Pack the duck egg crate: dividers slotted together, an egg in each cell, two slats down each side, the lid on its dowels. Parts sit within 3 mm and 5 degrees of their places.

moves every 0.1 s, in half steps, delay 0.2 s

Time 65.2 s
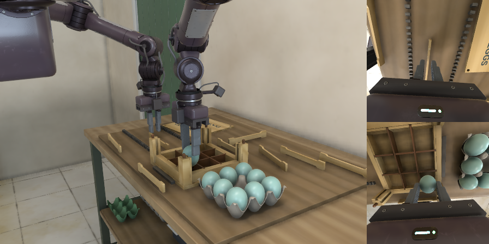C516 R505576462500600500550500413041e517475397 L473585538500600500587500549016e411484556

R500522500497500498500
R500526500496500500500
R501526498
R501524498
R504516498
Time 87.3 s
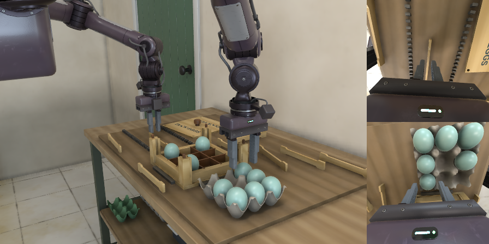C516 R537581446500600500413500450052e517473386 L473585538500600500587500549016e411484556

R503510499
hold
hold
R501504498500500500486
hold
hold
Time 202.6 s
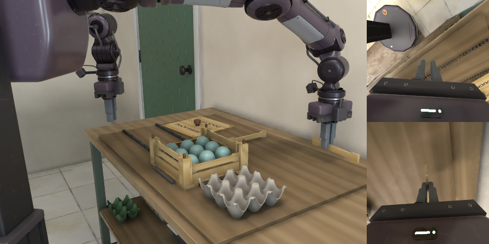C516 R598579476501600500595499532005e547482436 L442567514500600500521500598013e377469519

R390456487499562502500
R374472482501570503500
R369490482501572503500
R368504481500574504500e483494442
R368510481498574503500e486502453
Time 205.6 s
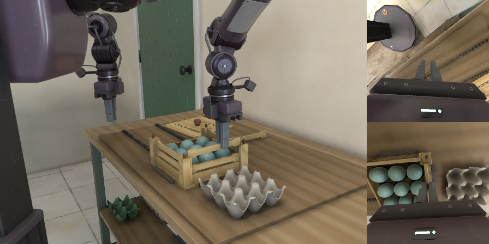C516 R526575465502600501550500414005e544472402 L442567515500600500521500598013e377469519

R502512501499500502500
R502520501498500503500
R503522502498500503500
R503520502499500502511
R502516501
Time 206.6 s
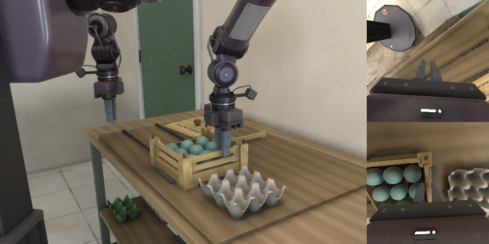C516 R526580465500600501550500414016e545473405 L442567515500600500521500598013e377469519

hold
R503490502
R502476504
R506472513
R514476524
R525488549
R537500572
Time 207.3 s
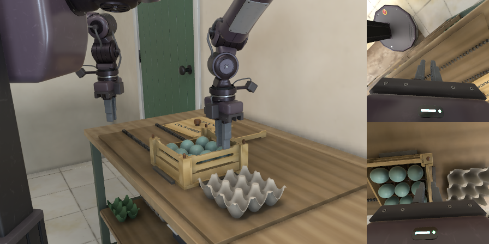C516 R527575466501600501550500414016e545472404 L441567514500600500521500598013e377469519

R546504596
R552504609499502502500
R555504613
R555502613e500508595
R555504613e492502597
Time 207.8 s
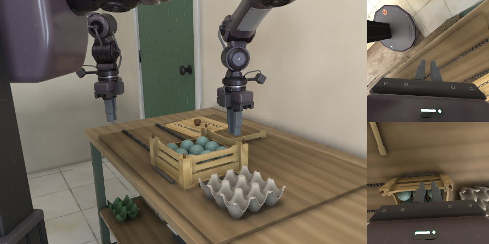C516 R538573490500600500549500413016e548476421 L442568515500600500521500598013e377469519

R556508614
R556522611
R554536610
R548544593e449512607
R539548576499502497500e440512599
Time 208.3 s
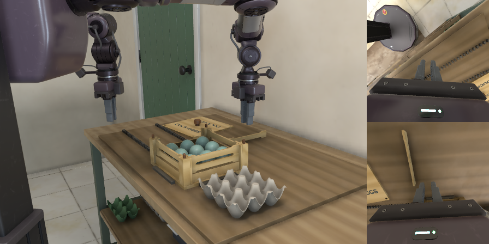C516 R552575521499600500550501413016e544480451 L441567515500600500521500598013e377469519

R535544562e432522585
R528536544
R521524528
hold
hold
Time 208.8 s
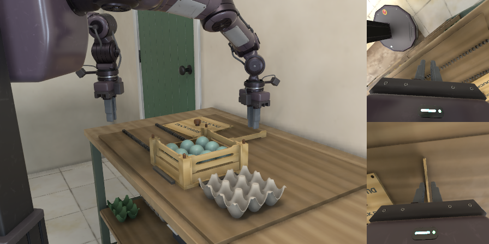C516 R560584537500600500549500413016e525488479 L441567515500600500521500598013e377469519

R509508505
hold
R505508507500500500500
hold
R506506506
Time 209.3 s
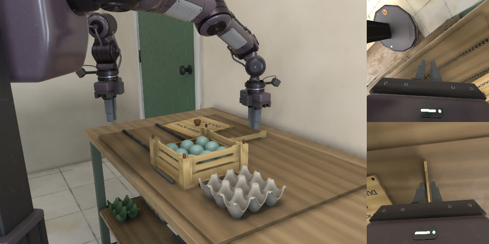C516 R561585538501600500549500413016e521490482 L442567514500600500521500598013e377469519

hold
hold
R506518506
R506532506
R506542506
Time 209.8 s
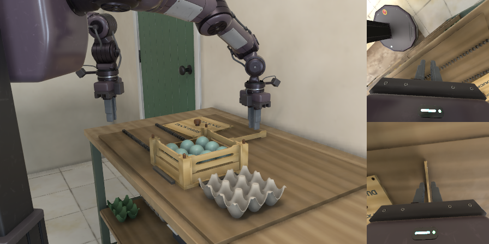C516 R561585538501600500549500413016e522490482 L442567514500600500521500598013e377469519

R508544507500500500484
R507534508
R507520508
hold
hold
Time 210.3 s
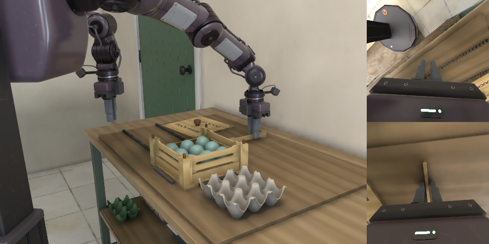C516 R561593538501600500549500413016e516497484 L441567515500600500521500598013e377469519

hold
hold
hold
R508494507
R506474506
R504446505499502502500
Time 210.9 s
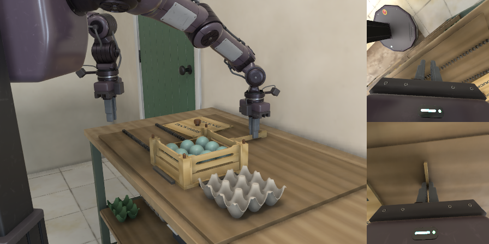C516 R561593538501600500549500413005e516498484 L442567515500600500521500598013e377469519

R497424501
R478420490
R461422480500498500500
R445434468
R428450456
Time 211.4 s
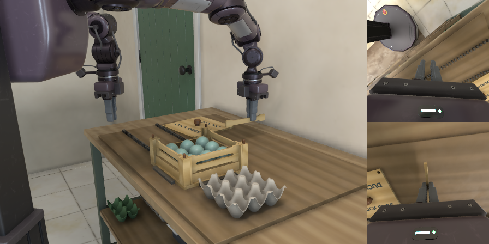C516 R557575536501600500548500413005e530484475 L442567515500600500521500598013e377469519

R416464449e540472428
R402482441e527464437
R392500435498498503500e520472449
R387506432e515488458
R390510431e511498469
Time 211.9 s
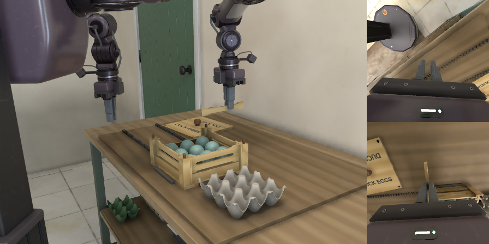C516 R537563524502600501549500413005e543474455 L441567514500600500521500598013e377469519

R400516437
R414520445
R439520462
R464518479
R484512491
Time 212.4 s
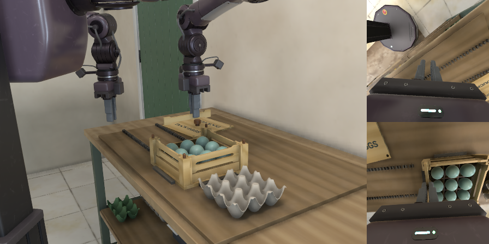C516 R507564505501600501550500413005e545473448 L441567514500600500521500598013e377469519

R498506499
hold
hold
R502514501502500497500
R502526501503500495500
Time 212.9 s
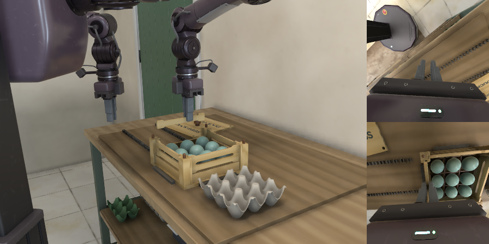C516 R503566503500600500550500413005e545474448 L442567514500600500521500598013e377469519

R502530504502498497500
R503530502
R503530502500500500500
R502528501
R502518501
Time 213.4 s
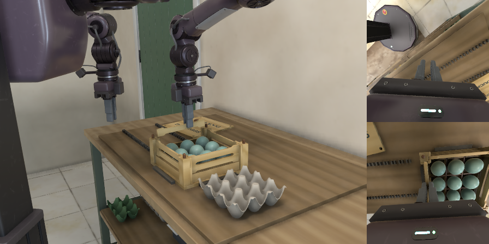C516 R503571503503600502550500414005e545476450 L441567515500600500521500598013e377469519

hold
R503504502
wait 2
R502512501498500503500
R502520501497500505500
R503522502
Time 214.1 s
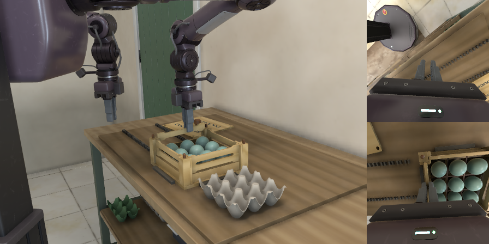C516 R503575503503600502550500414005e545477450 L442567514500600500521500598013e377469519

R503520502499500502510
R503516502500500500508
R502512501
hold
hold
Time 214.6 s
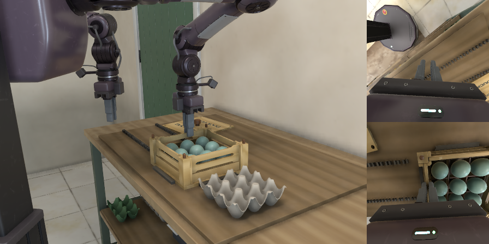C516 R503579503501600501550500414005e544478451 L442567515500600500521500598013e377469519

R502504504
hold
hold
hold
R502494501
R502482501
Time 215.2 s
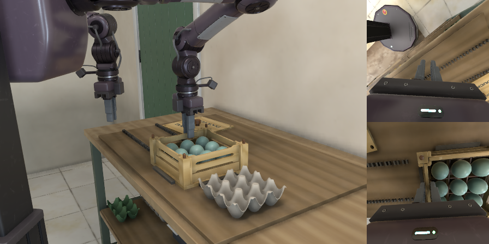C516 R503579503501600501550500413013e544478451 L442567515500600500521500598013e377469519

R503466502
R503454502e503476495
R503460502
R503476502
R502492501
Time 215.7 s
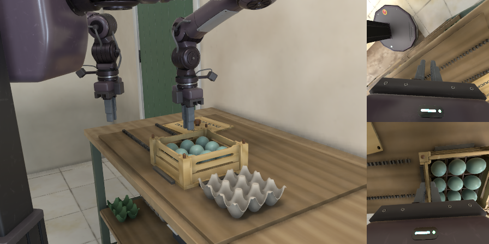C516 R503571503501600501550501414013e545475449 L442567514500600500521500598013e377469519

hold
hold
B502503500
B509511500
B519522500
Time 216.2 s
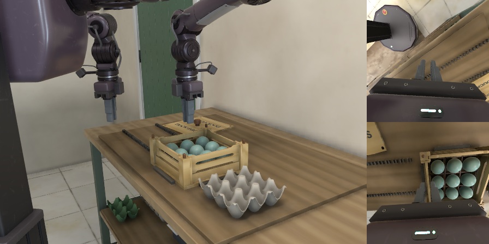C516 R503568503501600501550500414013e545474449 L442567515500600500521500598013e377469519

B528532499
B534539499
B537543499
B537543500
B533539499
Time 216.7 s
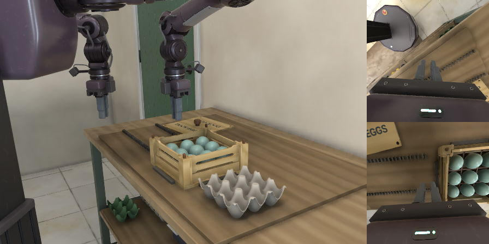C516 R491568518501600500550500413013e534474462 L429568529500600500521500598013e366469533

B527532499
B519523499
B510512500
hold
hold
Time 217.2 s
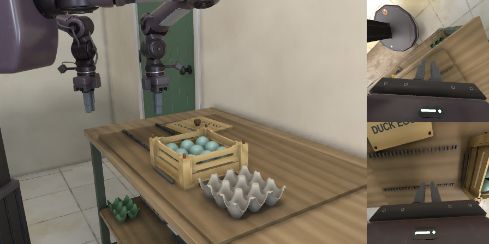C516 R476568537501600501550500413013e519474477 L414568548500600500522500598013e352469552

hold
hold
hold
hold
hold
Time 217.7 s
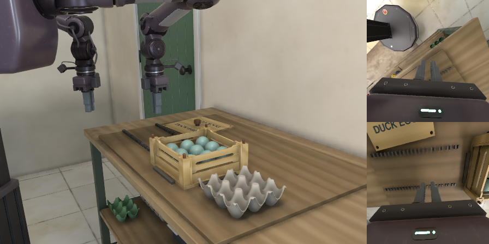C516 R476568537501600501550501413013e518474479 L414567548499600500522500598013e351469553

hold
hold
hold
R509502505500512500531
R516502516500526500500
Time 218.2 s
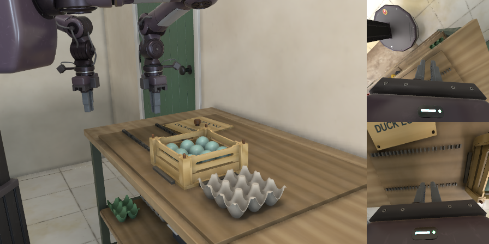C516 R475568538501600501550500413013e518474479 L413568549500600500521500598013e351469553

R529502530500546500500
R541504545500568500500
R550506553499582502500
R555508557501590503500
R554516559502592501500e479504555
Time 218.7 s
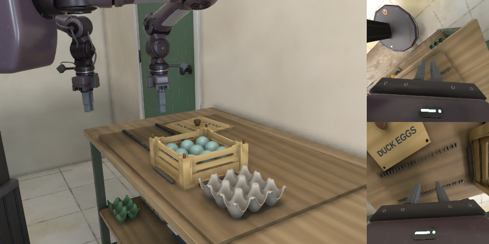C516 R480568543501600500524500403037e517475482 L413568549500600500521500598013e351469553

R554524559500592500500e475508559
R554532559500592500500e471514562
R554538559500592500500
R554538562501592498500
R555540560503592499500
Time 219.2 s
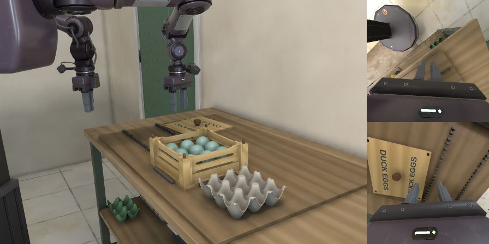C516 R494572560500600500441500419044e513478493 L414568549500600500522500598013e351469553

R551534555503586499500
R546526548500576500500
R535518535500556500500
R523512520501534498500
R514506508503516499500
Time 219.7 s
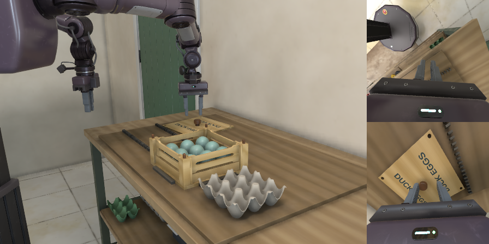C516 R509582577499600500400499498044e501486509 L414568549500600500521500598013e351469553

hold
hold
hold
hold
hold
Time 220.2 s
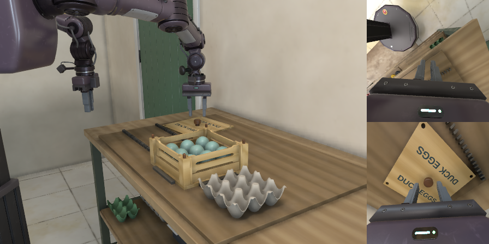C516 R512583580500600501401500514044e498488512 L414568549500600500521500598013e351469553

R501500498
hold
hold
hold
hold
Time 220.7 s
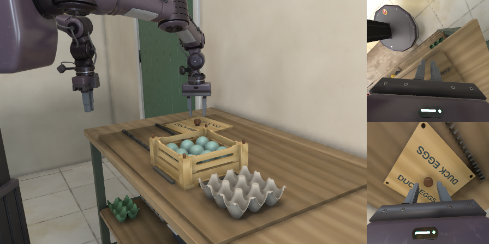C516 R512583580500600501401500513044e498488512 L413568549500600500521500598013e351469553

R499518502
R500534504
R501544503
R500544500500500500460
R500532500500500500460
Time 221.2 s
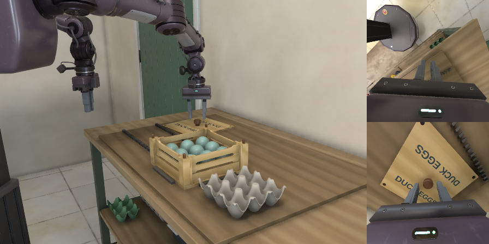C516 R512588581500600501401500514044e496490513 L413568549500600500521500598013e351469553

R503518499500500500460
hold
hold
R501502498500500500466
hold
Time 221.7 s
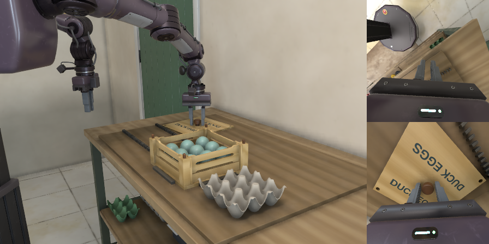C516 R512593581500600500401500514028e491494516 L413568549500600500521500598013e351469553

hold
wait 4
R503488499
R503470495
R503444479500502500500e548454470
R502426457
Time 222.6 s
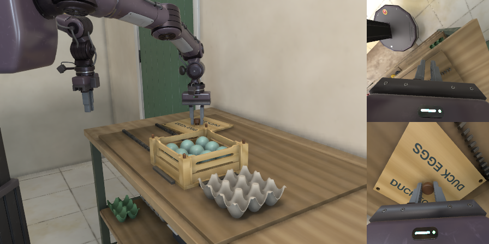C516 R512591581500600500401500513027e492494516 L413568549500600500521500598013e351469553

R504422430500502500500
R505426412502504501500
R504438398501504503500e556456408
R504456386499504502500e544462408
R503476379497504501500e532478401
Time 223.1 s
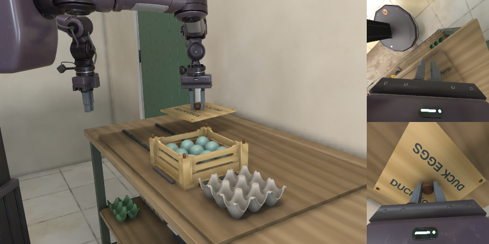C516 R512571564501600501401501516027e511482495 L414568549500600500522500598013e351469553

R502494376499504502500
R503502379499504502500
R503506379499506502500
R504504382499506502500
R504502382499504502500
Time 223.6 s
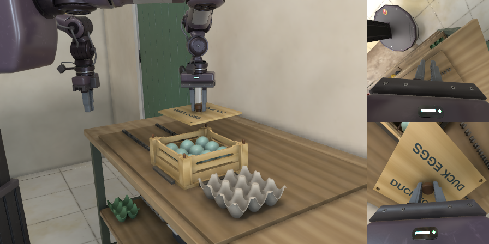C516 R512567531501600501402500520027e520476463 L414568549500600500521500598013e351469553

R504502386499504502500
R505504396500504500500
R504506421500504500500e476494433
R502508448
R502506476 L503502499
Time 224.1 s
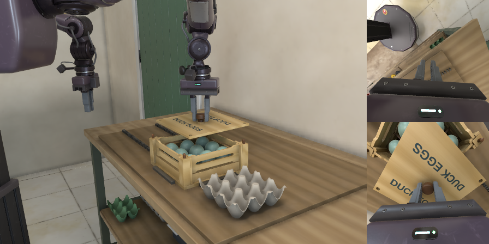C516 R513567501501600501403500525027e515472434 L413568549500600500521500598013e351469553

hold
hold
hold
hold
hold
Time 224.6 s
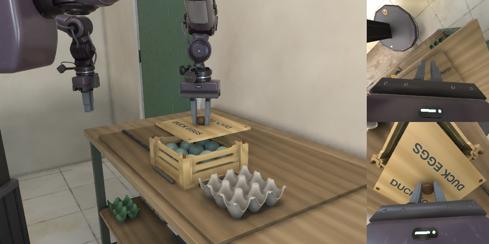C516 R513567497500600500403500525027e512471428 L413568549500600500521500598013e351469553

R502504497
R503504495
hold
hold
R501502491
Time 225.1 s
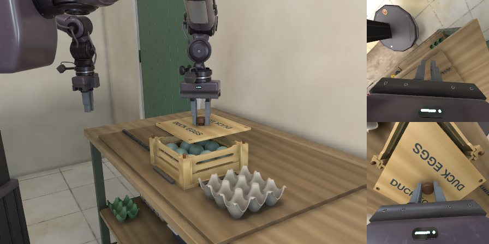C516 R513567496500600500403500525027e512471427 L413568549500600500521500598013e351469553

R498502480
R492504465
R488504454
R489504447
R491506448
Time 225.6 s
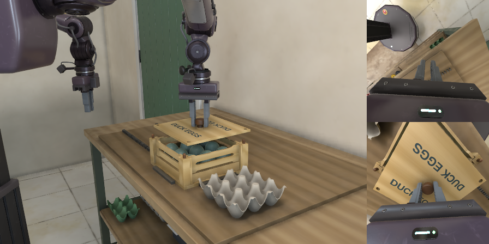C516 R512568491500600500403500525027e510470424 L414568549500600500522500598013e351469553

R493506461e480498475
R495504476
R499506490
R502508497
R503510499
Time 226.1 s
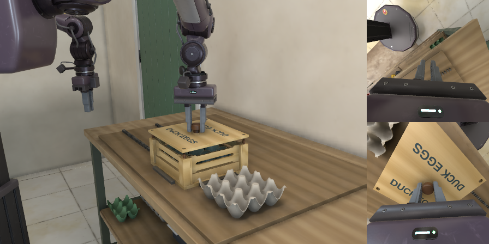C516 R509568481500600501403500525027e504468414 L413568549500600500521500598013e351469553

R502512497
R502514497
R504514498
R503514499
R501514498500500500517
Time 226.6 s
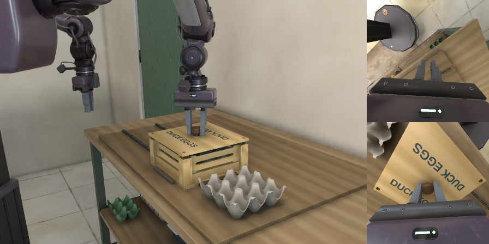C516 R509571481500600500403500525027e504468415 L413568549500600500522500598013e351469553

R501512498
R501508498
hold
hold
R504506498
